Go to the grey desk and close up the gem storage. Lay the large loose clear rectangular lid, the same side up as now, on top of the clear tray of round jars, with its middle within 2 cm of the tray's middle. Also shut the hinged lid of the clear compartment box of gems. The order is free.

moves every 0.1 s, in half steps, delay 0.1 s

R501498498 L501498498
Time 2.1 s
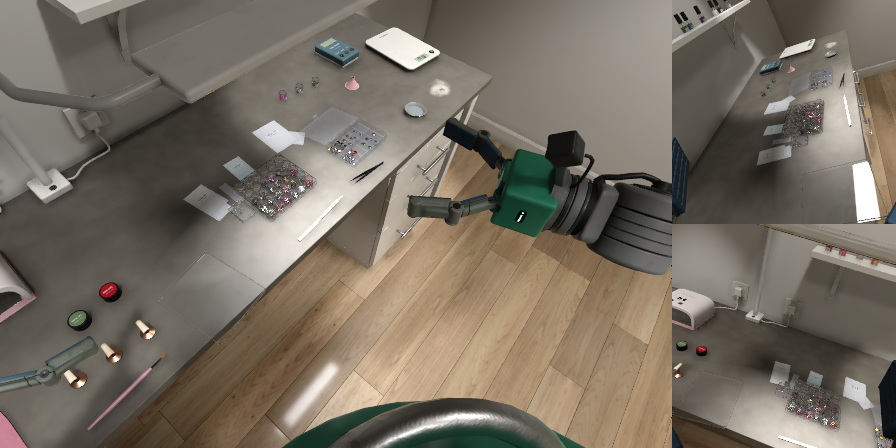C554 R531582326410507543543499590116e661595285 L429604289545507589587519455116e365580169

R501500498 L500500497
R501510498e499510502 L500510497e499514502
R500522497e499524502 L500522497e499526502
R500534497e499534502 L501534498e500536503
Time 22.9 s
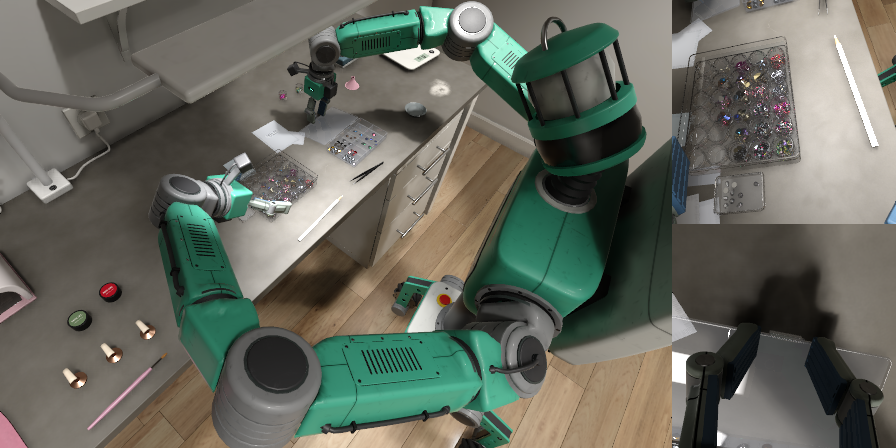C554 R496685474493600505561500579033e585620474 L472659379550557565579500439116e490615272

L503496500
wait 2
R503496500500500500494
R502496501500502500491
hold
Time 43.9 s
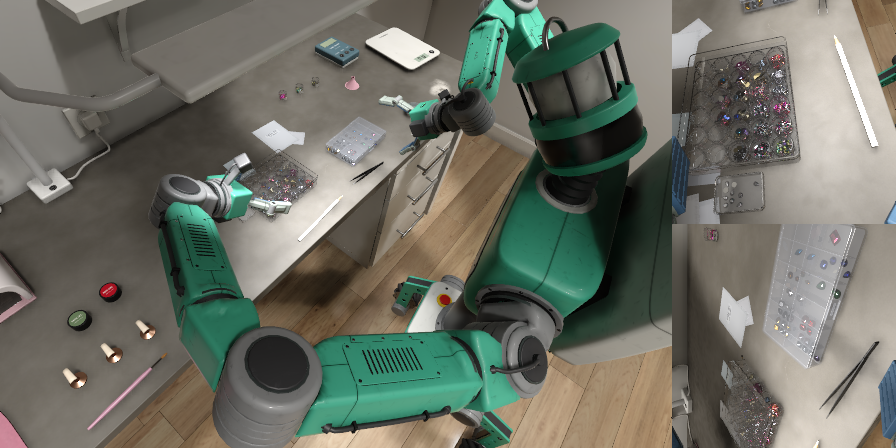C554 R543662437438562548548579462116e608609487 L472659379550557565579500439116e489615272

hold
hold
hold
hold
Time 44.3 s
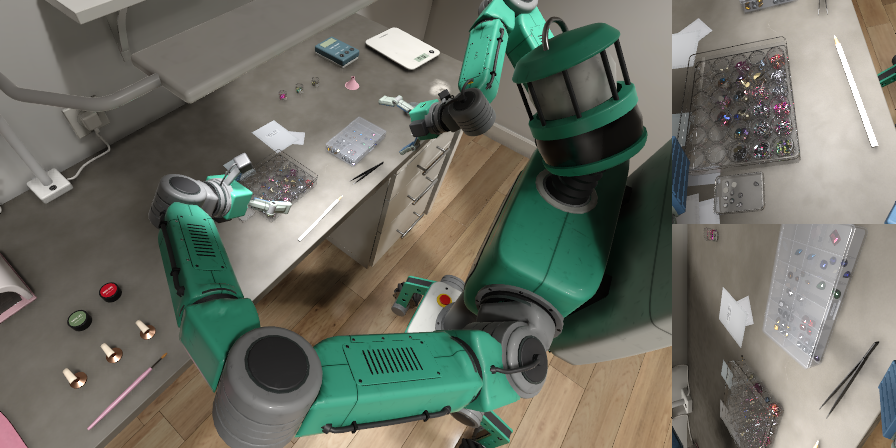C554 R543662437438562548548579462116e608609487 L472659379550557565579500439116e489615272

done
